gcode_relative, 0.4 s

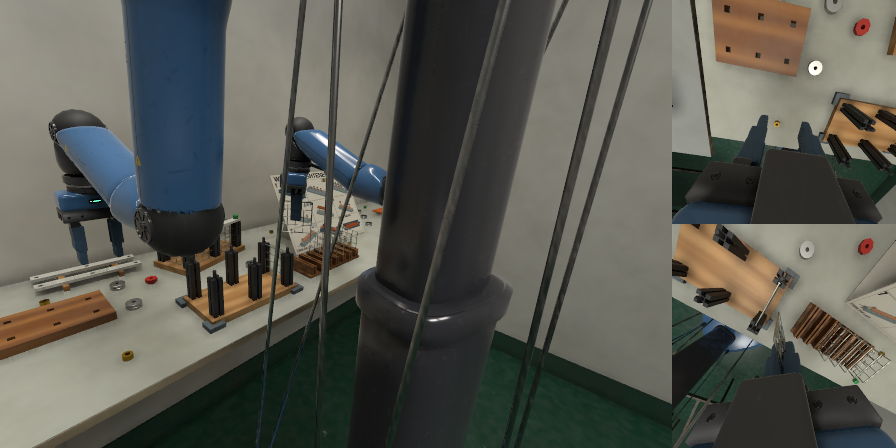R 422 -105 203, 3 1 -100, 85 -53 2, 6. L 390 331 182, 0 0 -100, 26 -97 0, 45. Base. Camera -306 280 439, 77 -56 -30, -57 -82 7

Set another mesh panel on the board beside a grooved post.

T1 G91 G1 X-19.3 Y34.0 Z0.0 A-0.4 B-0.4 C17.0 S0.2
